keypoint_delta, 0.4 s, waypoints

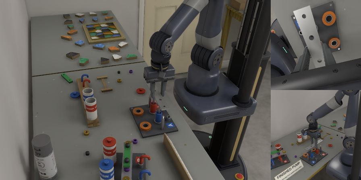R 102 672 938, 0 100 0, -96 0 -28, 32. Base. Camera 808, 1 57 82, 100 -2 0

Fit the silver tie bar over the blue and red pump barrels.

R500510500492500498508500502 B500500500
